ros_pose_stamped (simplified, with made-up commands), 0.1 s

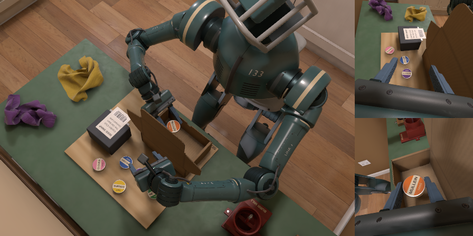R 339 -84 129, 6 79 -61, 100 -8 -1, 47. L 527 -37 224, -23 -72 -65, -95 32 -2, 72. Base. Camera 769 291 1290, -35 -29 -89, -67 75 2
right_pose: {position: {x: 0.3391, y: -0.0838, z: 0.1288}, orientation: {x: -0.663, y: -0.606, z: -0.320, w: 0.302}}
right_gripper: {position: 0.0473}
left_pose: {position: {x: 0.5273, y: -0.0374, z: 0.2241}, orientation: {x: 0.527, y: -0.740, z: 0.252, w: 0.333}}
left_gripper: {position: 0.0720}
base: {forward: 0.0000, left: 0.0000, turn_left: 0.000}

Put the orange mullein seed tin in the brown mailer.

right_pose: {position: {x: 0.3388, y: -0.0488, z: 0.1230}, orientation: {x: -0.647, y: -0.629, z: -0.305, w: 0.305}}
right_gripper: {position: 0.0450}
left_pose: {position: {x: 0.5360, y: -0.0359, z: 0.1700}, orientation: {x: 0.524, y: -0.738, z: 0.251, w: 0.343}}
base: {forward: -0.0002, left: -0.0001, turn_left: 0.000}
